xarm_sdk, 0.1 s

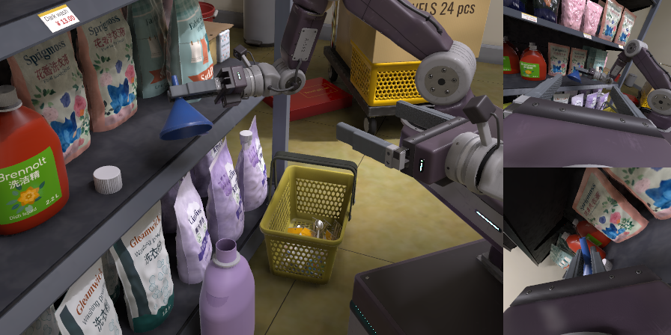R 555 -426 660, 100 1 0, 1 -76 -65, 17. L 369 42 782, 26 -96 -7, -97 -26 1, 110. Camera 799 667 1154, -31 -80 -52, -93 36 0
right.set_servo_cartesian([554.6, -425.8, 660.0, -90.2, -49.3, -89.4])
right.set_gripper_position(133)
left.set_servo_cartesian([369.1, 42.4, 782.5, 174.2, -85.9, -69.4])
left.set_gripper_position(850)

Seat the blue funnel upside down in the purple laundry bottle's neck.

right.set_servo_cartesian([542.1, -407.4, 657.0, -90.1, -39.6, -88.9])
right.set_gripper_position(8)
left.set_servo_cartesian([369.1, 42.3, 782.4, 174.8, -85.9, -69.9])
